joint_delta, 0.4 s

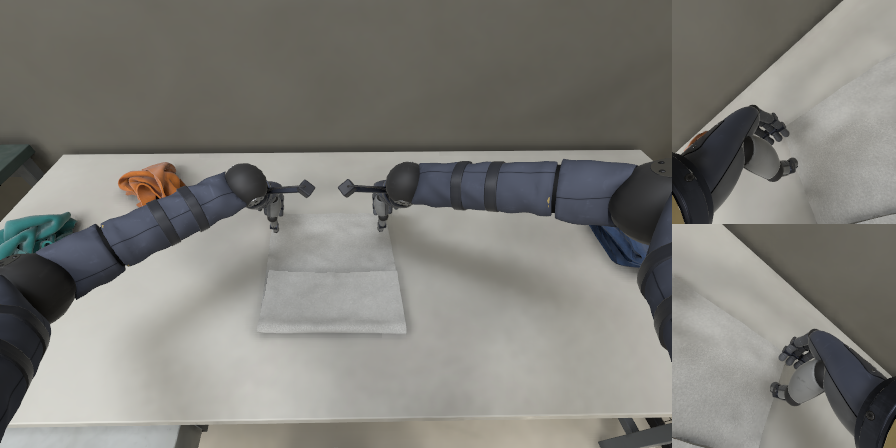R joints 86 26 -110 84 50 -53 78, 642 -104 866, -1 1 -100, 100 1 -1, 37, tips 15 21 124, 21 72 125, 4 73 125, -13 73 122, -27 75 109. L joints 61 31 -72 86 36 -68 57, 641 140 863, -2 0 -100, -100 -2 2, 36, tips 15 -21 124, 21 -73 125, 4 -72 125, -13 -73 122, -27 -75 109. Torso joints 708. Base. Head 0 48. Camera 129 0 1417, 67 0 -74, 0 -100 0

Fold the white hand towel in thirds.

R467446505356537560426501t500500500i500500500m500500500r500500500l500500500 L505445503360507570444501t500500500i500500500m500500500r500500500l500500500 T499
